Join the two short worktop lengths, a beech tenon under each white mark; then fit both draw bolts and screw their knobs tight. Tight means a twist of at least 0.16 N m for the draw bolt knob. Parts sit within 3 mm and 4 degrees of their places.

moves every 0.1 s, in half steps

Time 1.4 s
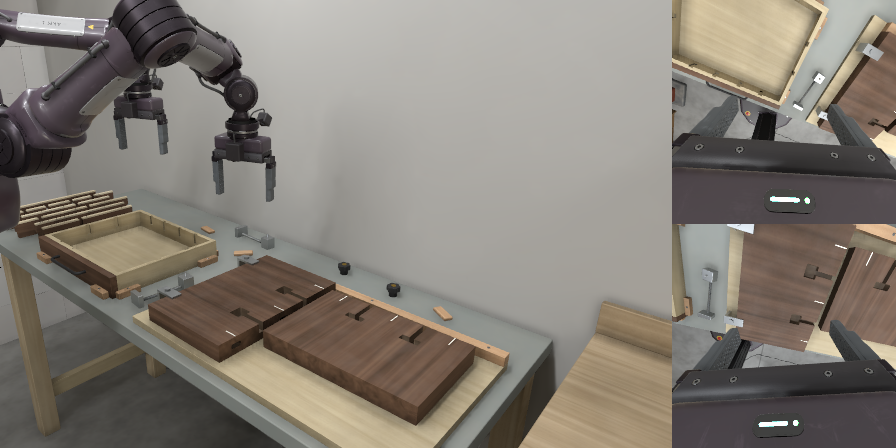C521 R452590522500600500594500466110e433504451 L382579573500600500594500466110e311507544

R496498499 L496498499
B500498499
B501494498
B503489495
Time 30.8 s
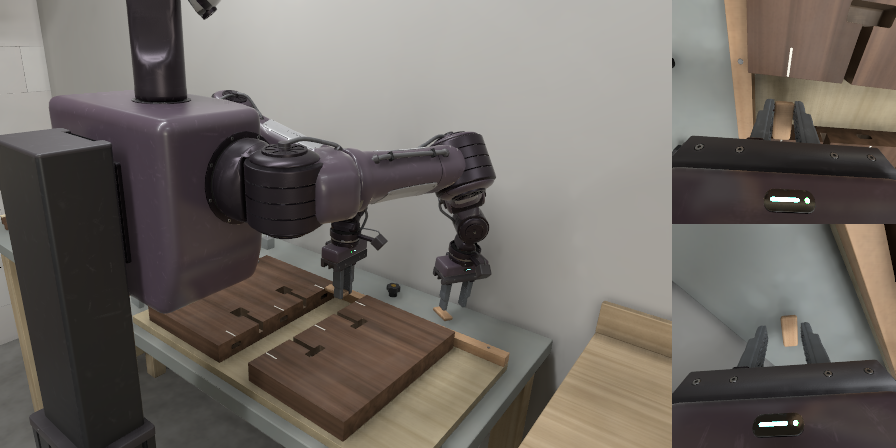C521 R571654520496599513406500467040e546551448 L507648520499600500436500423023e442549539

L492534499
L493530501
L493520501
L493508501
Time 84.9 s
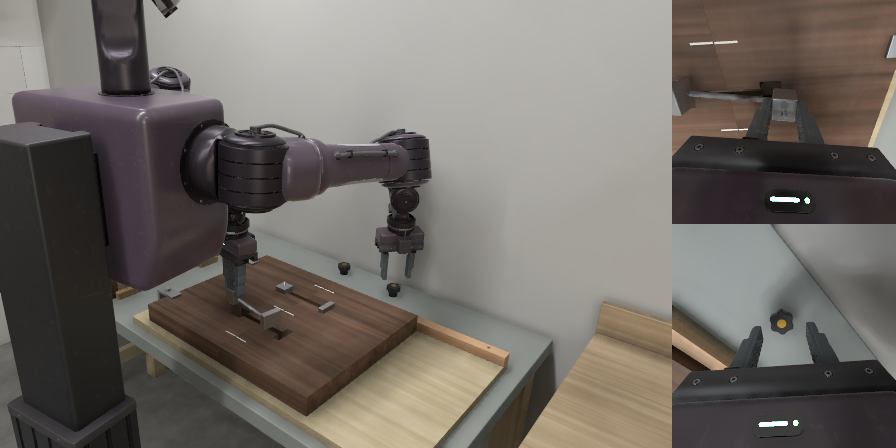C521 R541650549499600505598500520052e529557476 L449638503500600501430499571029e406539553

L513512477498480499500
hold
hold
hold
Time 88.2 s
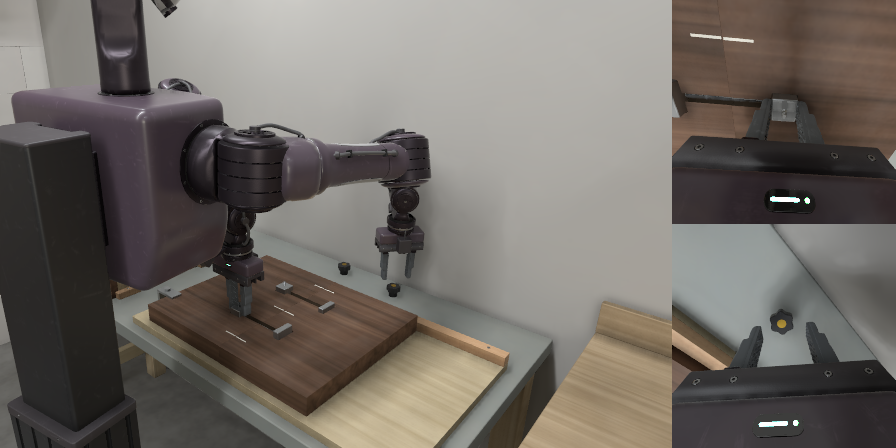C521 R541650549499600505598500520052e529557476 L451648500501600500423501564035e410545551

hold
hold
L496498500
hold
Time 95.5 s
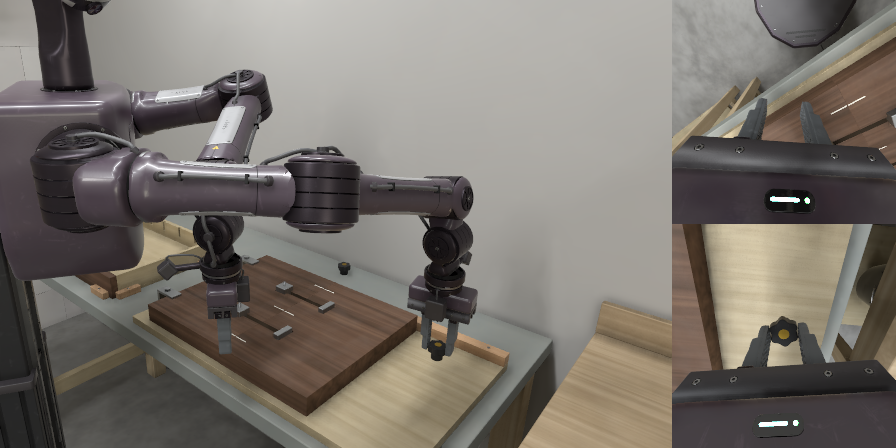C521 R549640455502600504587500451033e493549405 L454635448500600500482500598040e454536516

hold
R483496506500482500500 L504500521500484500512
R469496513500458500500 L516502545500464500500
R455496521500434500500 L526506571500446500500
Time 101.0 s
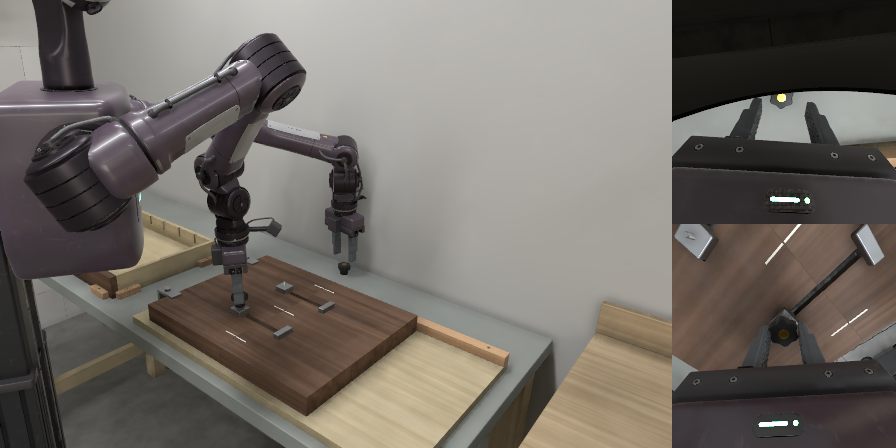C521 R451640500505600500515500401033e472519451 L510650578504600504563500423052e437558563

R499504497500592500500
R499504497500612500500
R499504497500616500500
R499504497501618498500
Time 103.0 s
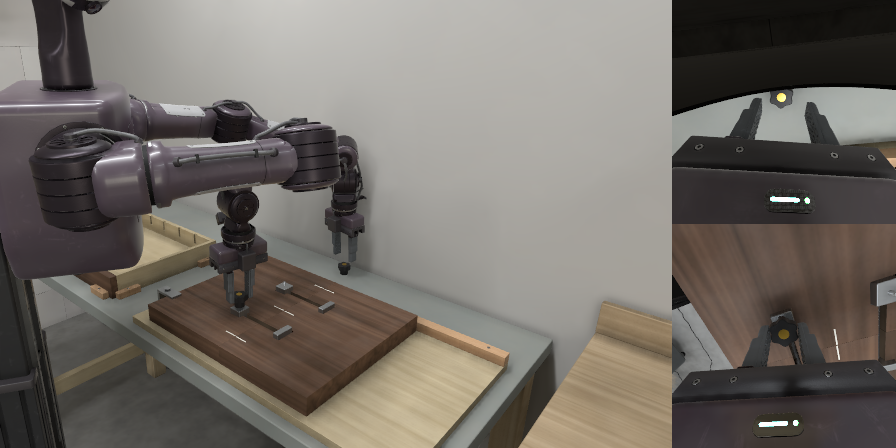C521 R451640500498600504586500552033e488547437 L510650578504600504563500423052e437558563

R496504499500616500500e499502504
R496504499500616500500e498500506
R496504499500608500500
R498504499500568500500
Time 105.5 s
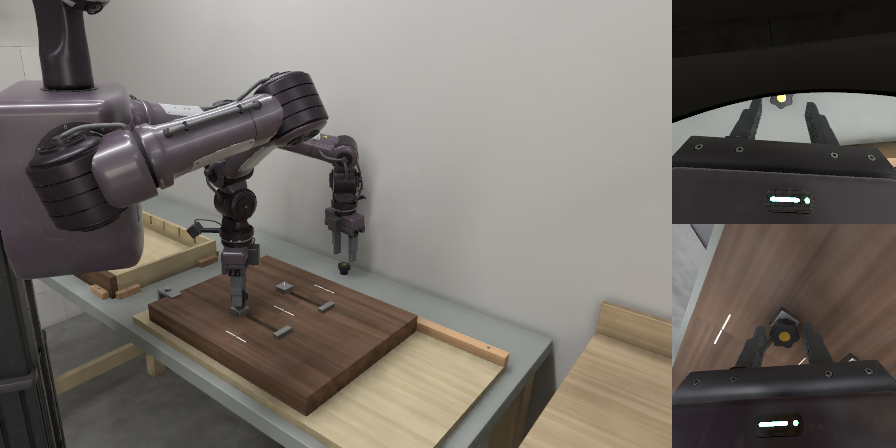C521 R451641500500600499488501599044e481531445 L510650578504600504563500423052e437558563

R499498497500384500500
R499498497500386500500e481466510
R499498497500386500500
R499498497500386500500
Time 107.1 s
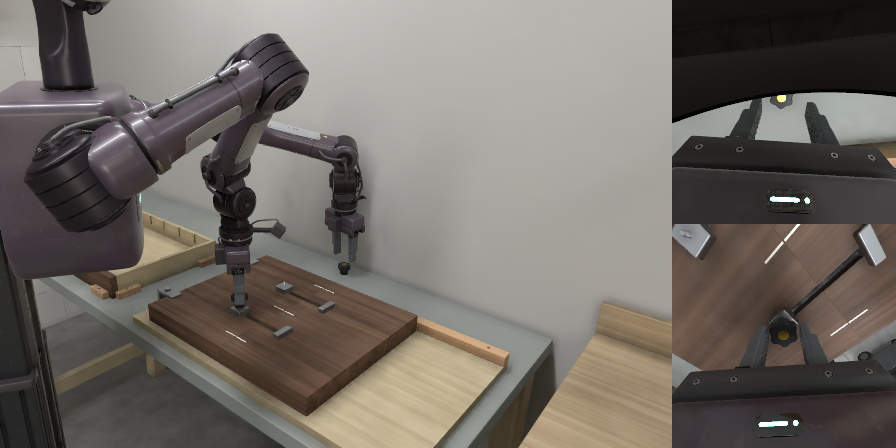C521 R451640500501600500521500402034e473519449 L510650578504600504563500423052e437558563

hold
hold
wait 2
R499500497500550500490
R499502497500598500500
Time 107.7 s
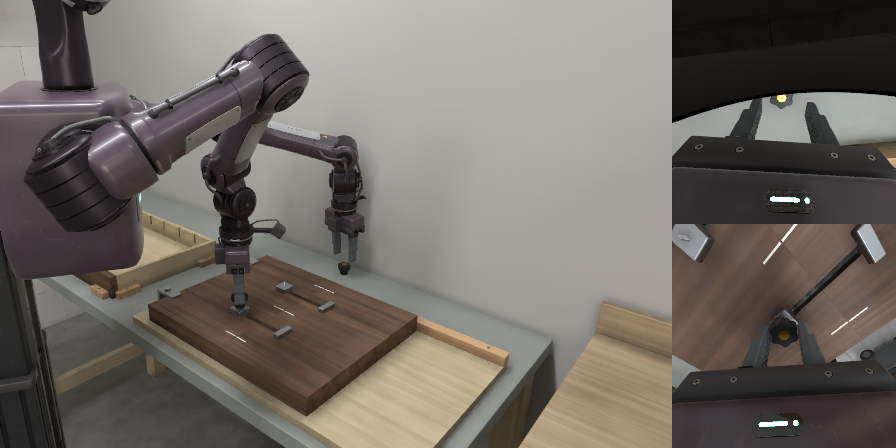C521 R451640500501600500507499400033e474520449 L510650578504600503563500423052e437558563

R497502497500614500500
R497502497502614501500
R497502497502616501500
R497502497500616500500
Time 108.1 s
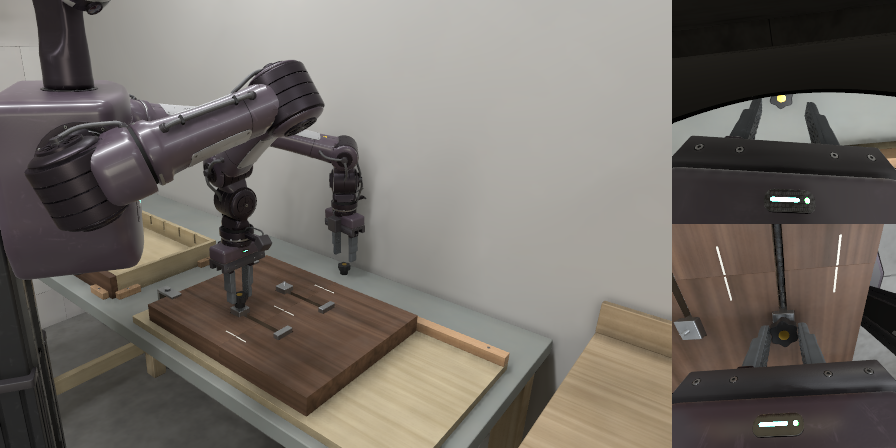C521 R451640500500600500429500430033e480528446 L510650578504600503563500423052e437558563

R499502497500614500500
R499502497500616500500
R497502497501616498500
R497502497501616498500
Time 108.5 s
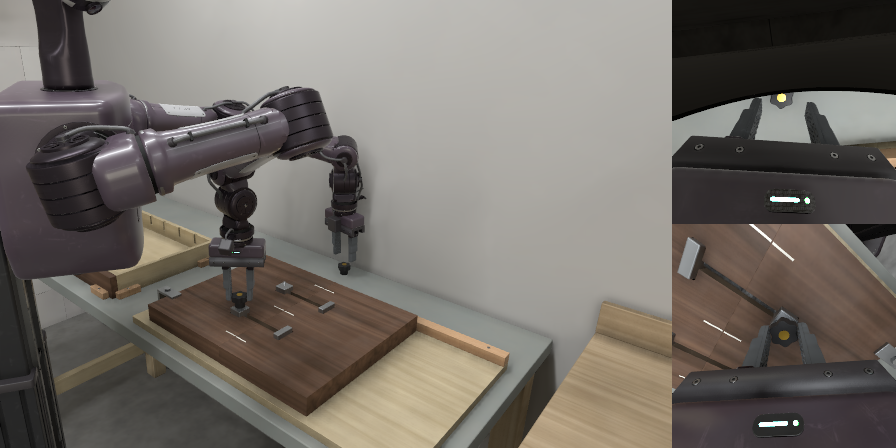C521 R451640500500600499400500509033e484537443 L510650578504600504563500423052e437558563

R499502497500616500500
R499502497500614500500e503516499
R497502497501616498500e499502502
R497502497501616498500e499502502
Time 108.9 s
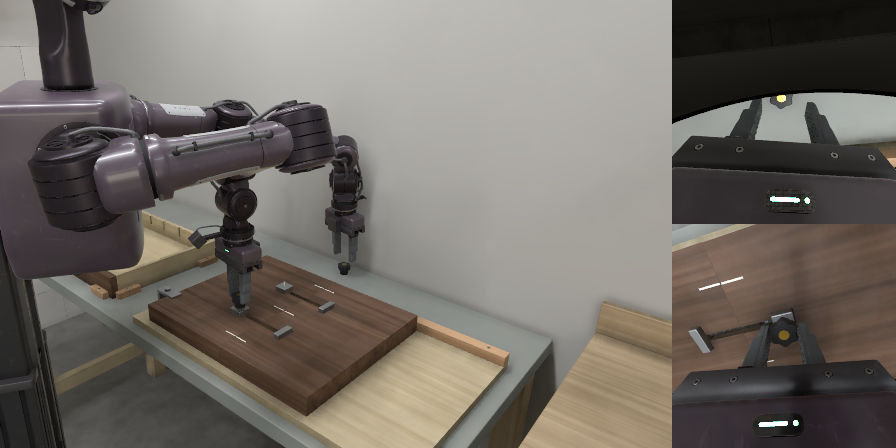C521 R451640500500600500443500582033e485541442 L510650578504600504563500423052e437558563

R499502497500616500500e500502500
R499502497500616500500e500498500
R497502497500616500500e499504502
R497502497498616499500e499500504
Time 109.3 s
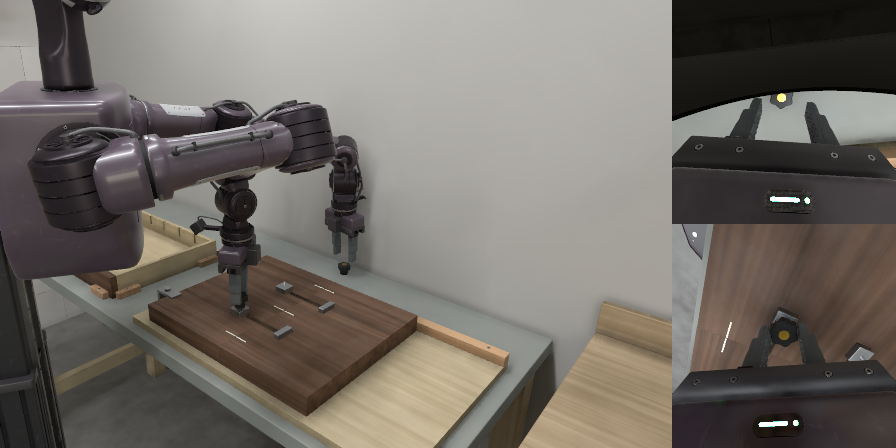C521 R451640500500600500527500596033e485541441 L510650578504600504563500423052e437558563

R497502497498614499500e498506506
R497502497500616500500e499504502
R497502497500616500500e499504502
R497502497500616500500e499504502
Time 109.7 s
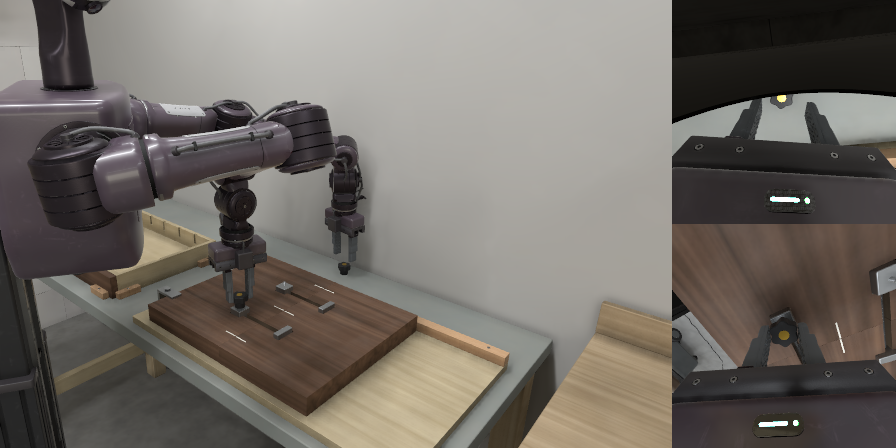C521 R451640500500600500586500551033e485541442 L510650578504600503563500423052e437558563

R497502497500616500500e499504502
R497502497500608500511
R497502497500566500500
R499502497500524500500
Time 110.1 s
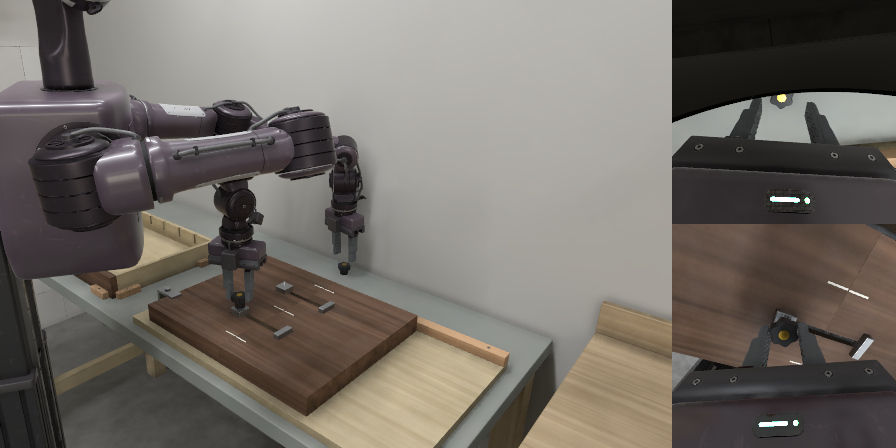C521 R451640500501600500597499474033e486543441 L510650578504600503563500423052e437558563

hold
hold
R497498497
hold
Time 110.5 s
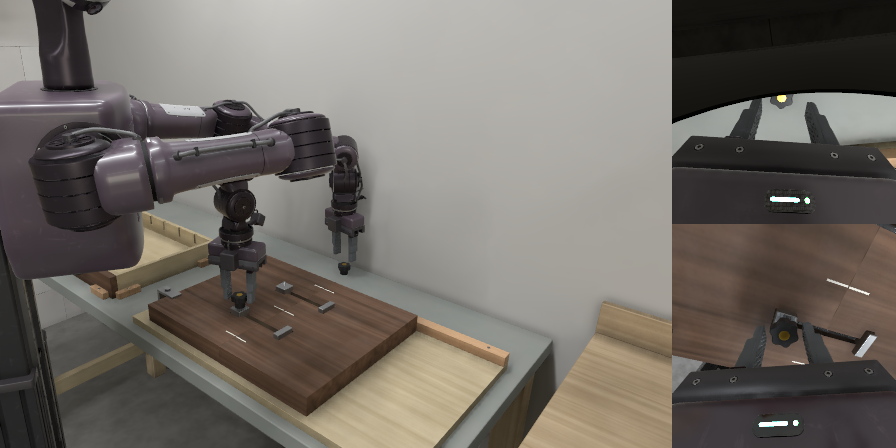C521 R451641500501600500595499469044e486544441 L510650578504600503563500423052e437558563

hold
hold
R498498499500450500500
R498498499500402500500e493470508
R499498497498386499500
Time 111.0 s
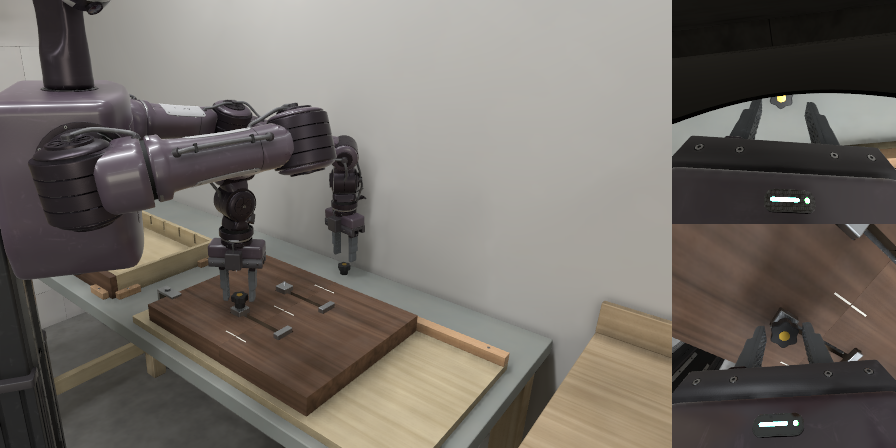C521 R451641500500600500600500505044e485541442 L510650578504600504563500423052e437558563

R499498497498386499500e490464509
R497500497499386502500
R500500496499386502500e486462509
R500498496500384500500
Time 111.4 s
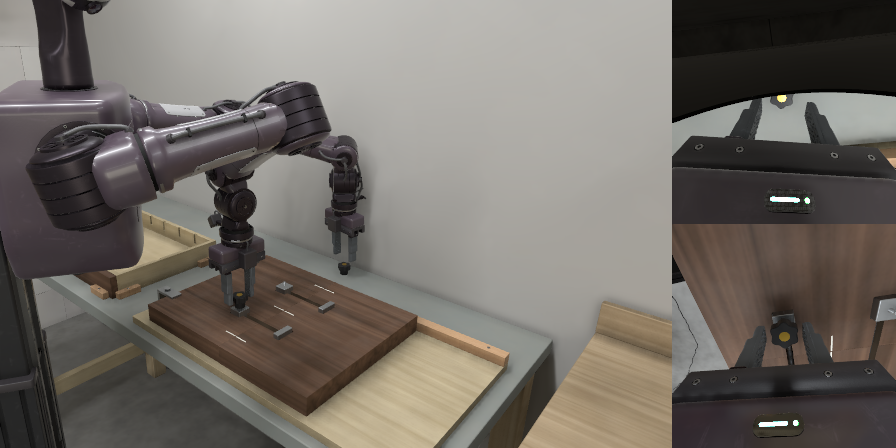C521 R451641500500600499561500579044e482533445 L510650578504600503563500423052e437558563

R499498497500384500500
R498498499500386500500
R498498499500384500500e478464513
R499498497502386501500
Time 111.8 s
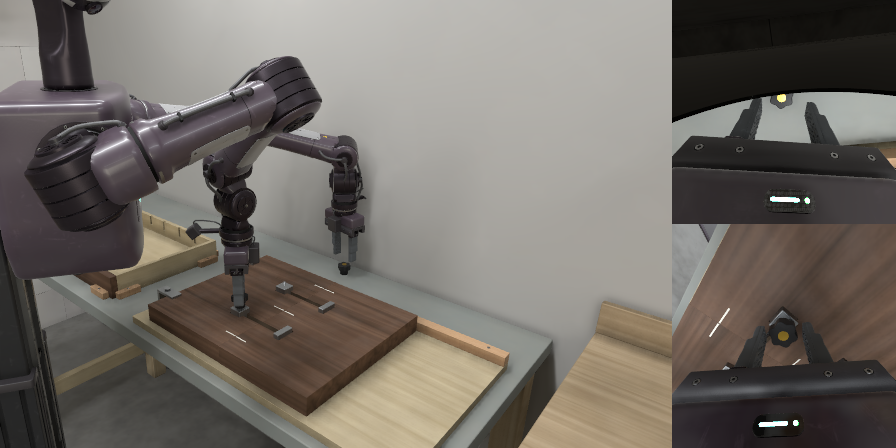C521 R451640500500600499478501597044e478525447 L510650578504600503563500423052e437558563

R498498495500386500500
R497498497500384500500e488486508
R499498497499384502500e502502501
R501500498500386500500e505506498
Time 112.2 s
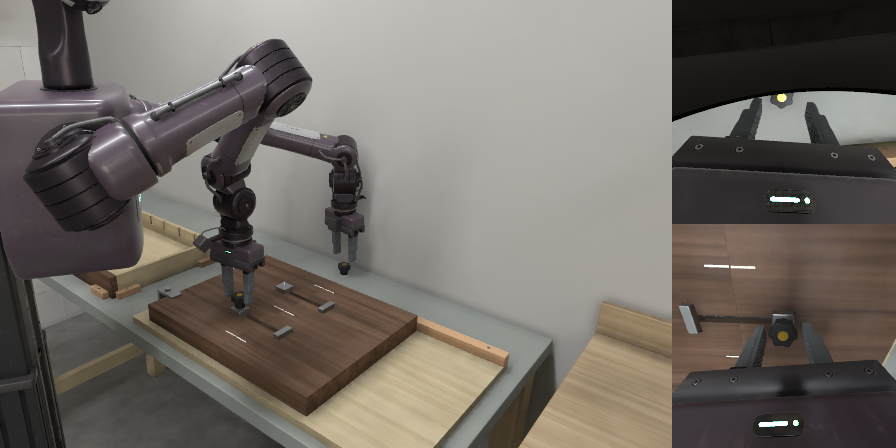C521 R451640500500600499411500545044e475521449 L510650578504600503563500423052e437558563

R499500497500386500500e499502502
R497498497500384500500e499502502
R499498497500386500500e500500500
R499498497500386500500e500502500
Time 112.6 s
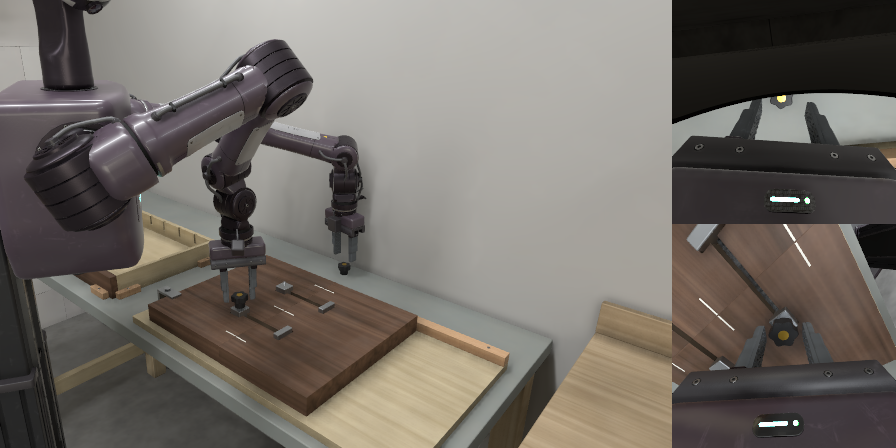C521 R451640500500600500408500461044e475521449 L510650578504600503563500423052e437558563

R499498497500384500500e503506499
R499498497500384500500e499500502
R499500497499386502482e499500502
R499500497500386500500e502504501
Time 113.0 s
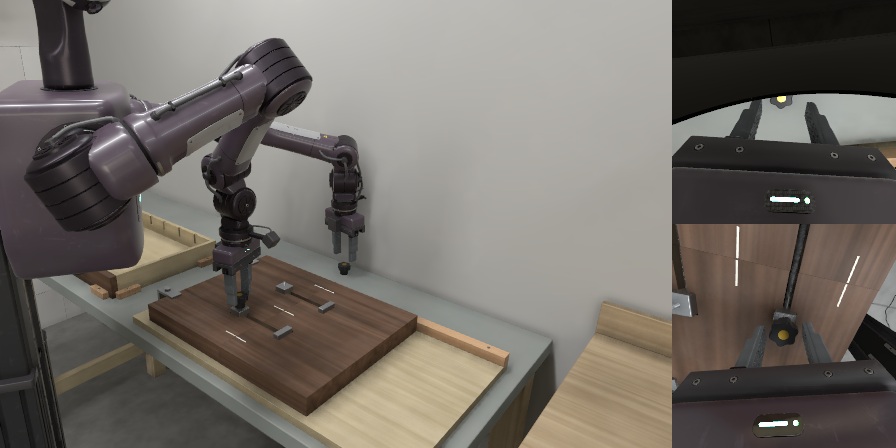C521 R451640500500600500471500404044e475520449 L510650578504600503563500423052e437558563

R499498497500394500500e497500501
R499498497500432500500
R499498497500476500500
hold
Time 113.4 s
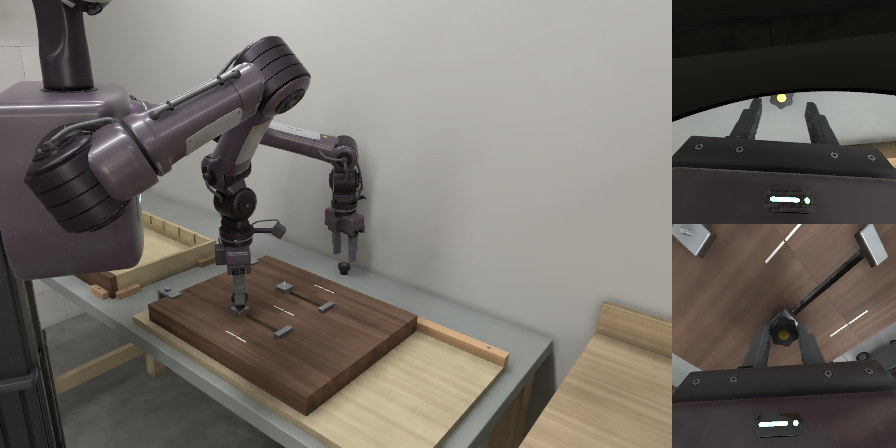C521 R451640499500600500522500402033e474520449 L510650578504600504563500423052e437558563

R499498497500500500491
hold
hold
R499500497501550498500
R499500497501598498500
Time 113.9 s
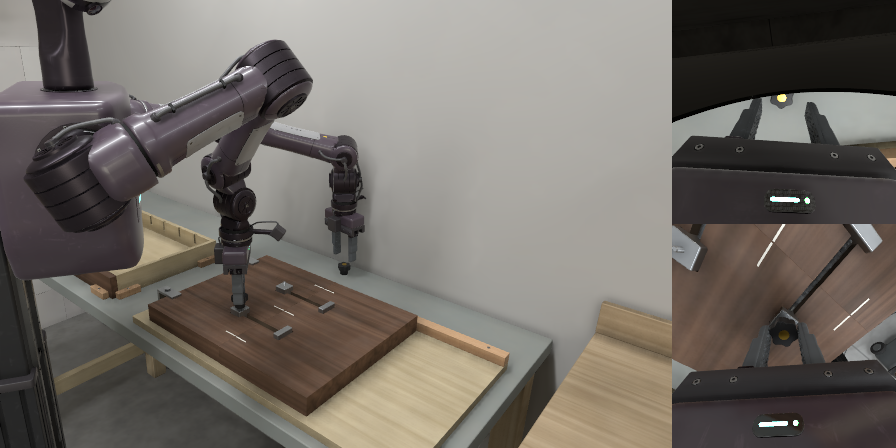C521 R451640500501600500497500400032e475521448 L510650578504600503563500423052e437558563

R499500497500614500500
R499500497500614500500
R499500497500614500500
R499500497500616500500
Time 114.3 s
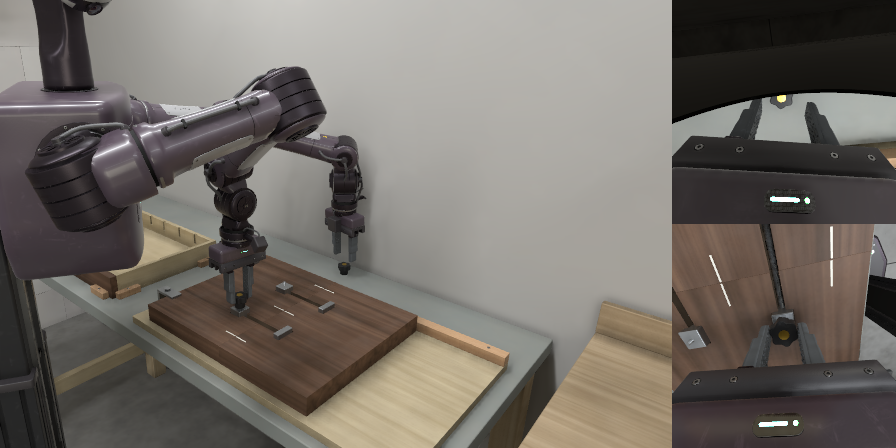C521 R451640500500600499422500438032e480529446 L510650578504600503563500423052e437558563

R499500497500616500500
R497500497501616498500
R497500497501614498500
R497500497502614501500
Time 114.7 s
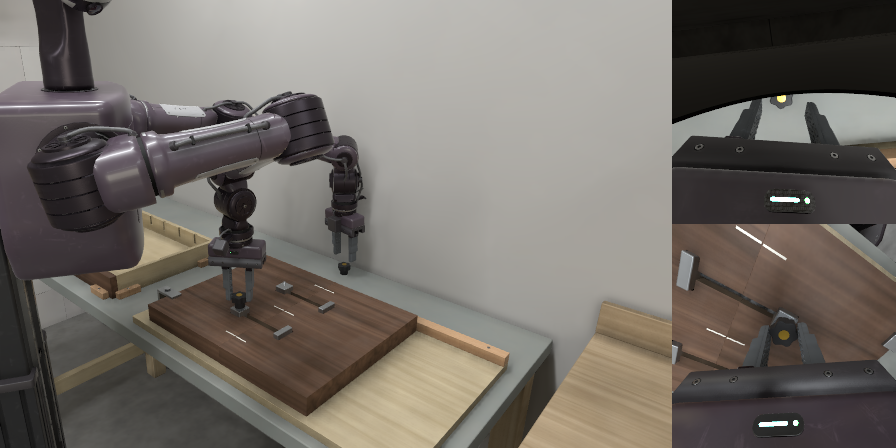C521 R451640500500600500402500520032e484538443 L510650578504600503563500423052e437558563

R499500497500614500500e510530491
R499500497500614500500e503508499
R497500497500616500500e499508502
R497500497501616498500e500498500
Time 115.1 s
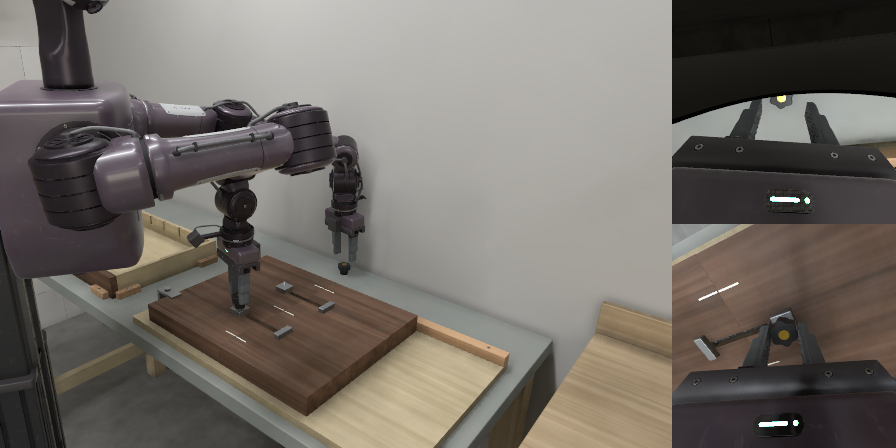C521 R451640500500600500453500588032e485542442 L510650578504600503563500423052e437557563

R497500497500614500500e500504500
R499500497500616500500e496498505
R499500497500616500500e500502500
R499500497501614498500e499500502
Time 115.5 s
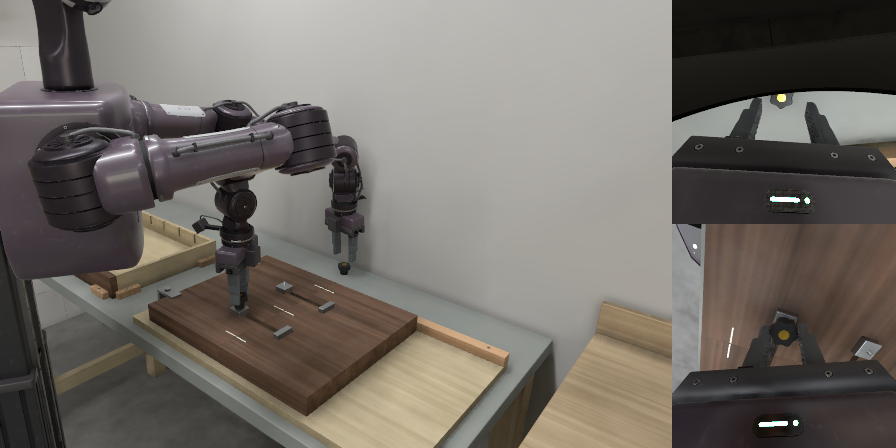C521 R451640500500600500537500593032e485541442 L510650578504600504563500423052e437558563

R499500497501616498500e499508504
R499500497500616500500e496500505
R499500497500614500500e500504500
R499500497500616500500e500500500
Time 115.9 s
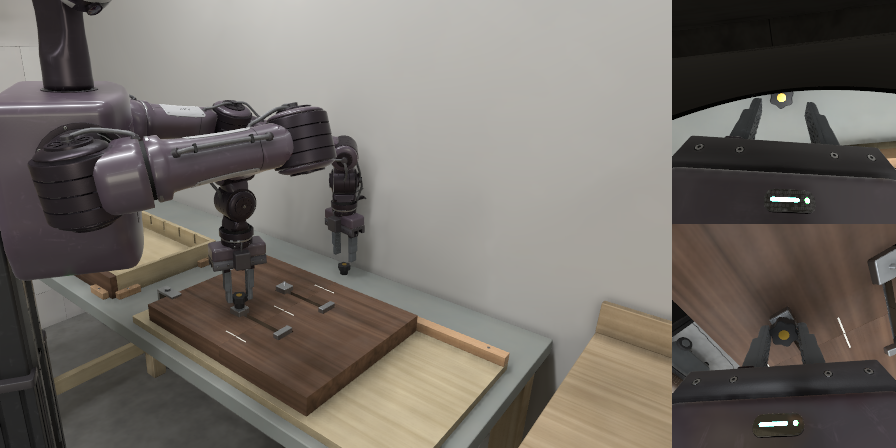C521 R451641499500600500595500532032e485542442 L510650578504600503563500423052e437558563

R499500497500616500500e499504502
R499500497501608498512
R499500497501568498500
R499500497500524500500
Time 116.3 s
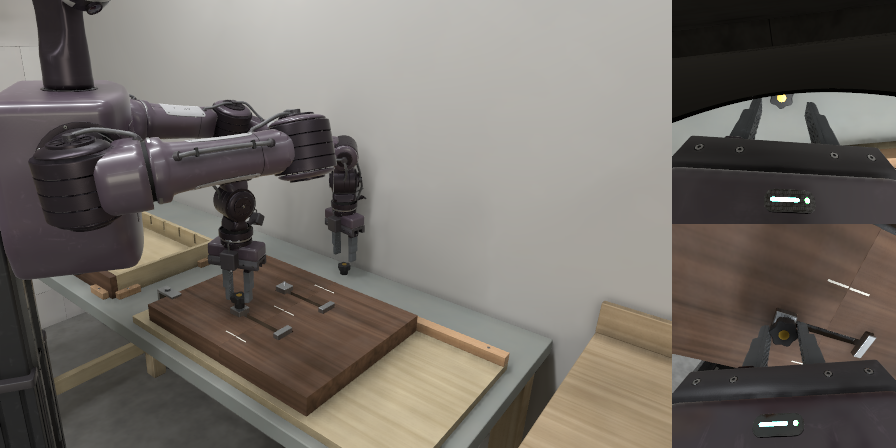C521 R451641499501600500595499470032e486544441 L510650578504600503563500423052e437558563

hold
hold
hold
hold
hold
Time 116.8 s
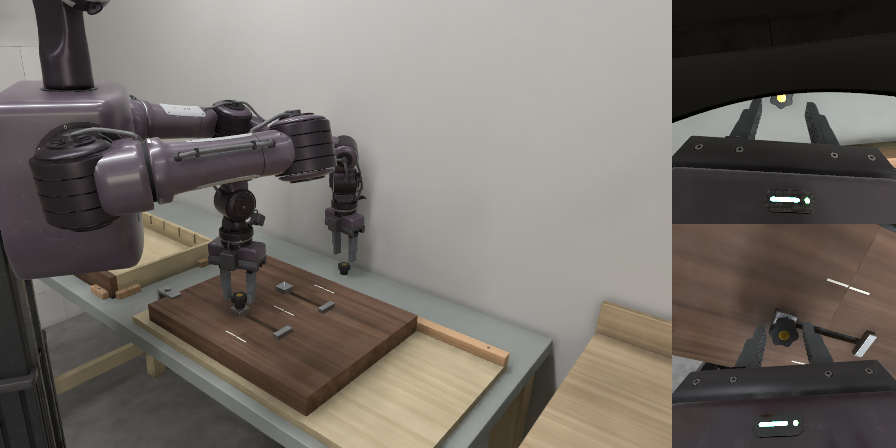C521 R451641499501600500595499470044e486544441 L510650578504600503563500423052e437558563

R499498497500452500500
R499498497500402500500e493470508
R498498499500386500500
R499500497500386500500
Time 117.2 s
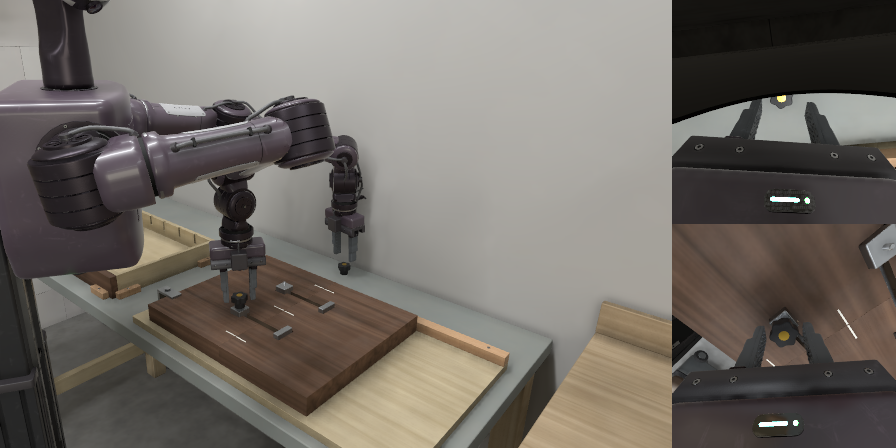C521 R451641500500600500593500537044e485539443 L510650578504600503563500423052e437558563

R499500497500384500500e487464510
R499498497500384500500
R499498497500386500500
R497498497500386500500e482466512
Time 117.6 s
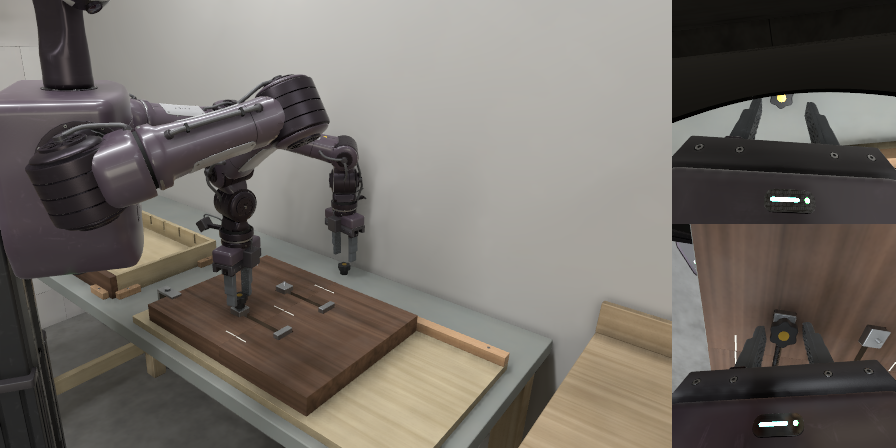C521 R451641500500600500542500591044e482532445 L510650578504600503563500423052e437558563

R499498497500384500500
R499498497500386500500
R499498497500386500500e475464514
R499498497500384500500
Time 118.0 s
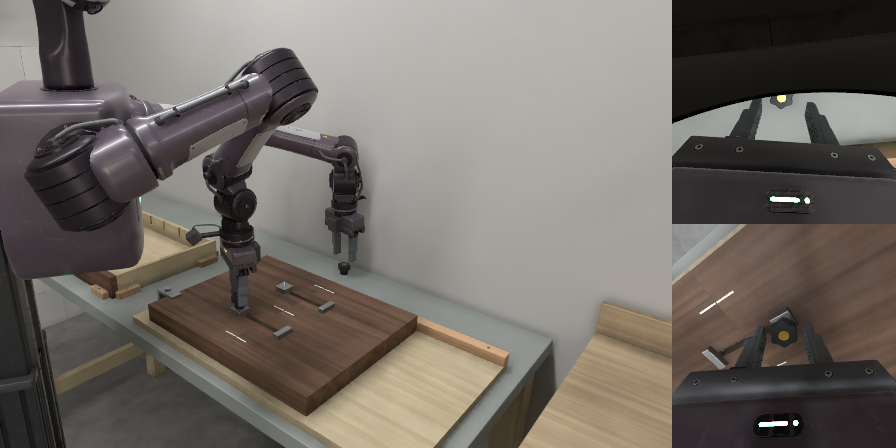C521 R451641500500600500448500585044e477524448 L510650578504600504563500423052e437558563

R499498497500384500500e486484507
R499498497500386500500e499502502
R499498497500386500500e502502501
R499498497500384500500e502504501
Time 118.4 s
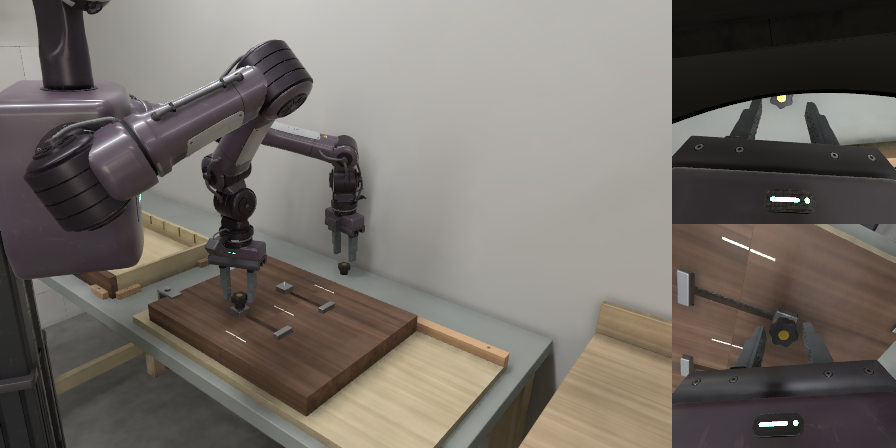C521 R451640500500600500401500515044e475521449 L510650578504600503563500423052e437558563

R499500497500384500500e500502500
R499500497499386502500e497500501
R499498497500386500500e499502502
R499498497500384500500e504506500
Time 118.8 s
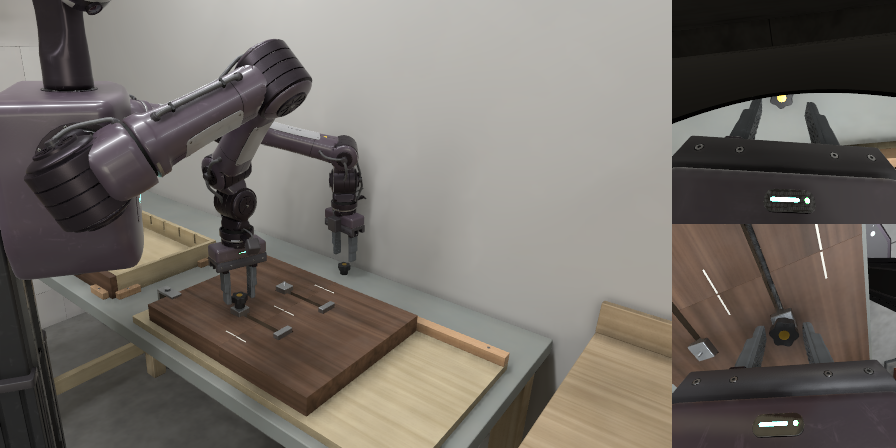C521 R451641500500600500425500434044e475521449 L510650578504600503563500423052e437558563

R497498497500384500500e502504501
R499498497500386500482e502504501
R499498497500386500500
R499500497500392500500e497498503
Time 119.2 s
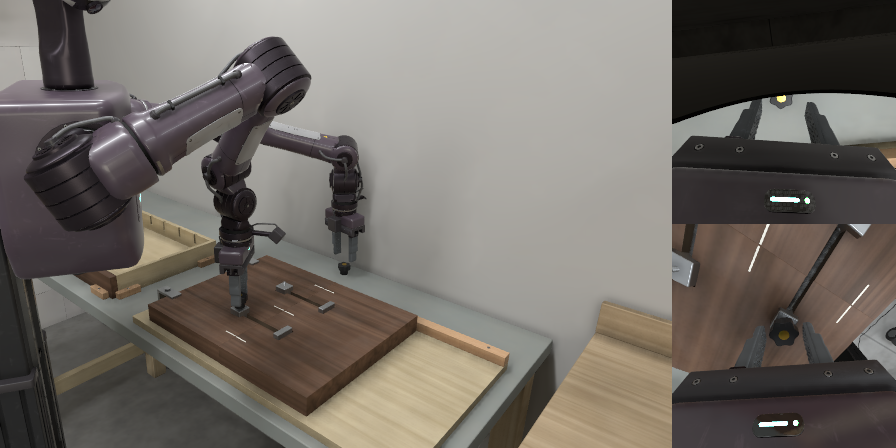C521 R451640500500600500502500400044e474520449 L510650578504600503563500423052e437558563

R499500497500432500500
hold
hold
R499498497500500500500
hold
R499498497500500500491
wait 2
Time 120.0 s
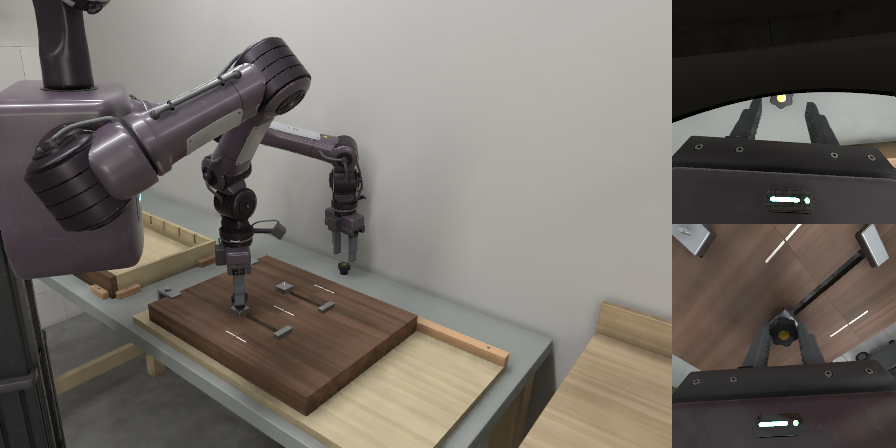C521 R451641500500600499522499402032e474520449 L510650578504600503563500423052e437558563

R499500497500548500500
R499500497501598498500
R499500497501614498500
R499500497500614500500
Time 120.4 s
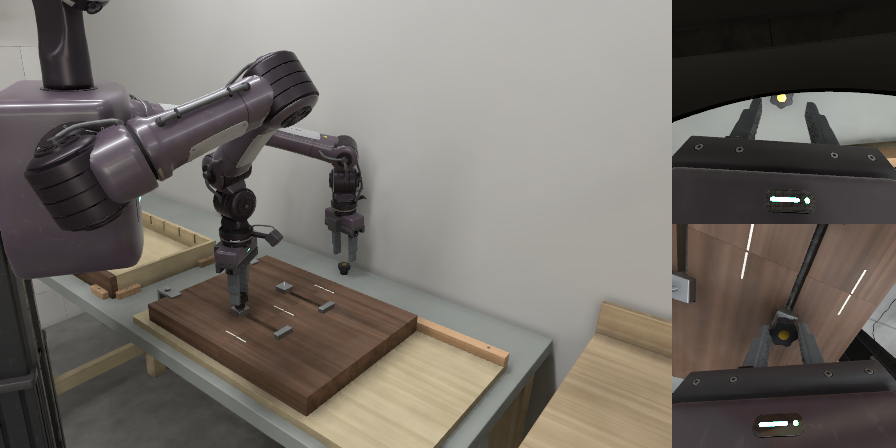C521 R451641500501600500465500406032e478525447 L510650578504600504563500423052e437558563

R499500497500616500500
R497500497500616500500
R497500497500616500500
R497500497501614498500
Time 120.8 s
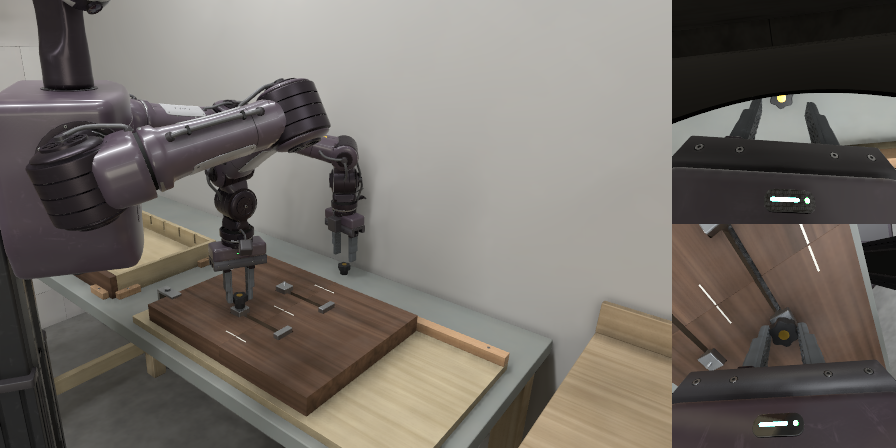C521 R451641500500600499406500467032e483534444 L510650578504600503563500423052e437558563

R497500497501614498500
R499500497500614500500
R499500497500616500500
R499500497500616500500e504508495
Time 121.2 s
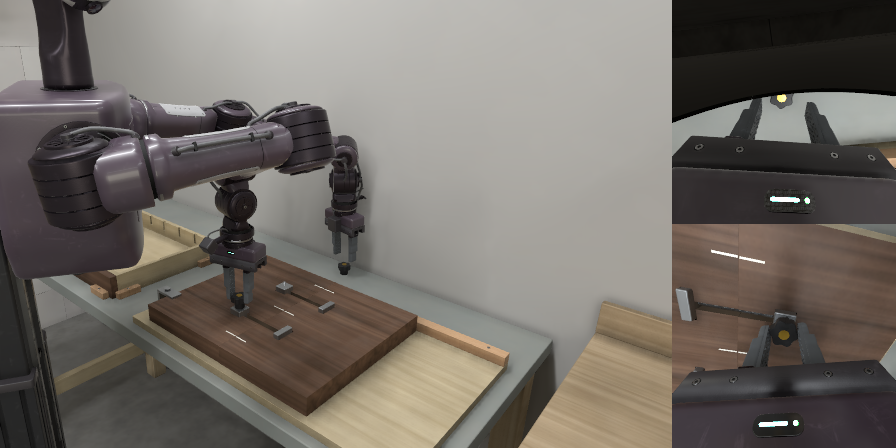C521 R451641500500600499409500541032e485542442 L510650578504600503563500423052e437558563

R499500497501614498500
R497500497501614498500e500498500
R497500497500616500500e500500500
R499500497500616500500e496496505
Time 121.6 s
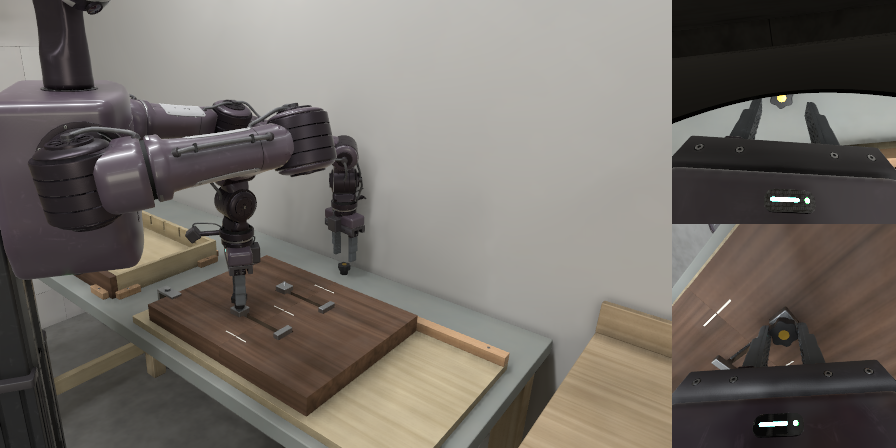C521 R451641500500600500483500599032e485542442 L510650578504600504563500423052e437558563

R499500497500616500500e500502500
R499500497501616498500e499500502
R499500497501614498500e499498502
R499500497500614500500e496494505
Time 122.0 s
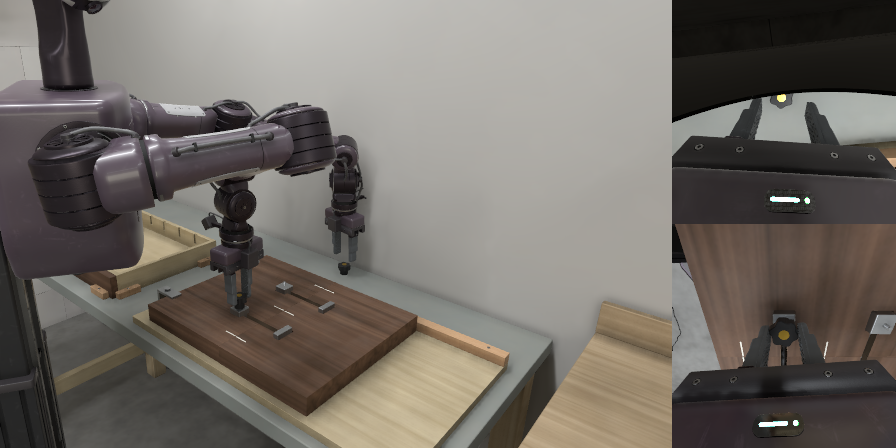C521 R451641499500600500565500576032e485542442 L510650578504600504563500423052e437558563

R499500497500616500500e499506502
R499500497500616500500e499504502
R499500497500616500500e499508502
R499500497500606500512e496500505
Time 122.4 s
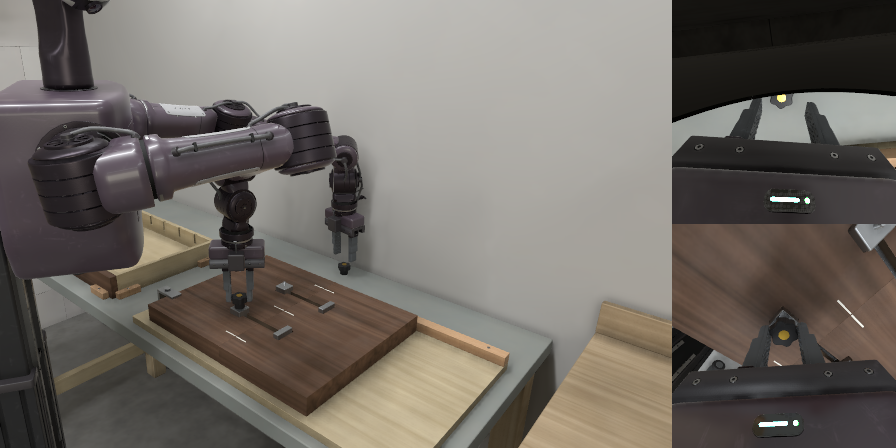C521 R451641499500600500600500499032e485542442 L510650578504600503563500423052e437558563

R499500497500566500500
R499500497500524500500e496494505
hold
hold
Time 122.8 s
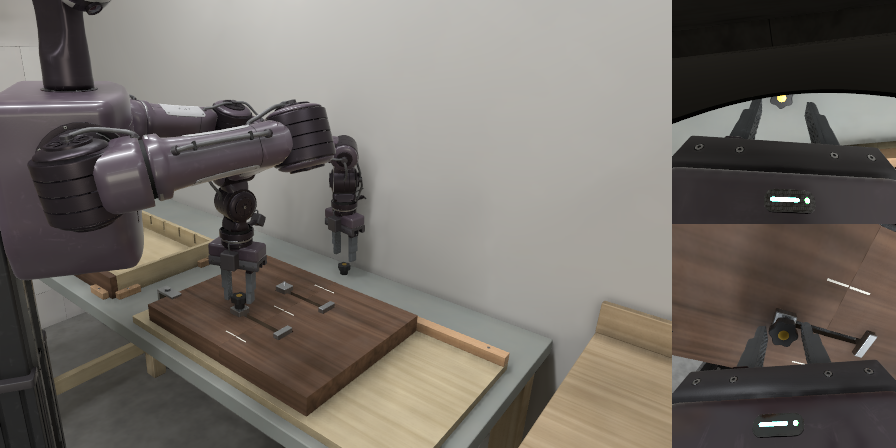C521 R451641499500600500595500469044e485541442 L510650578504600503563500423052e437558563

hold
hold
hold
R499498497500452500500
R499498497500402500500
